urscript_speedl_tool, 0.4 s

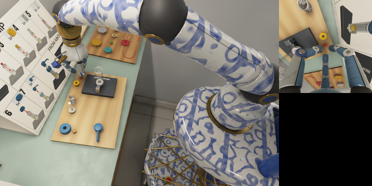R -174 591 492, 0 100 0, -53 0 85, 22, tips 0 -19 147, 17 9 147, -17 10 147. Base. Camera 653, 10 82 56, 99 -12 0

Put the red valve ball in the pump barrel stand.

speedl(in_tool([0.001, -0.002, 0.011, 0.00, 0.00, 0.03]), a=5)
rq_move(216)
set_thumb([0.000, 0.000, 0.000])
set_index([0.000, 0.000, 0.000])
set_middle([0.000, 0.000, 0.000])
set_base([0.000, 0.000, 0.000])
